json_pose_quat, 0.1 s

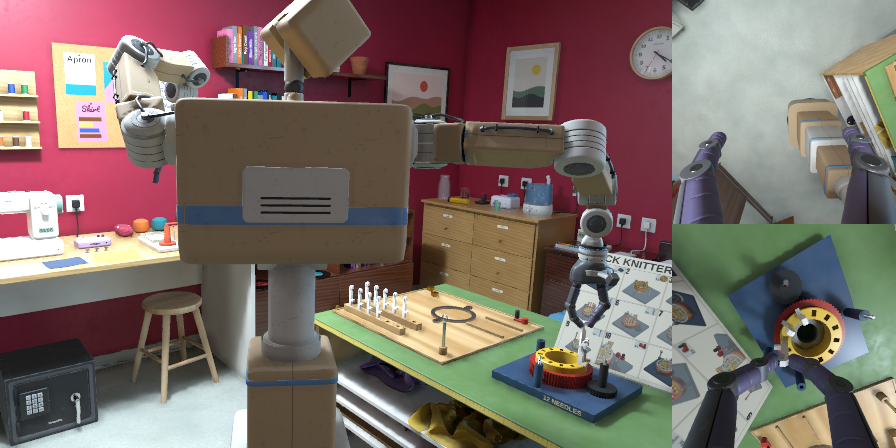R 24 -678 933, 0 0 -100, -2 100 0, 7, tips 0 -13 146, 0 11 146. L 453 279 1206, 0 0 -100, 0 -100 0, 126, tips 0 75 146, 0 -74 147. Base. Camera -1109 48 1380, 97 -12 -19, -12 -99 2
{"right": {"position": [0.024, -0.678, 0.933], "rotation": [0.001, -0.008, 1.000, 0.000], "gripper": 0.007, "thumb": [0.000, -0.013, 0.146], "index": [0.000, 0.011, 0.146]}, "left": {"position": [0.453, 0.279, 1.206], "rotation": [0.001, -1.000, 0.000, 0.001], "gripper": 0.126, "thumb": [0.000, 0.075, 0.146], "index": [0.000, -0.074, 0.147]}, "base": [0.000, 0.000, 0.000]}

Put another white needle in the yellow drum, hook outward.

{"right": {"position": [0.024, -0.678, 0.932], "rotation": [-0.001, -0.008, 1.000, -0.002], "gripper": 0.000, "thumb": [0.000, -0.001, 0.140], "index": [0.000, -0.007, 0.138]}, "left": {"position": [0.453, 0.280, 1.206]}}
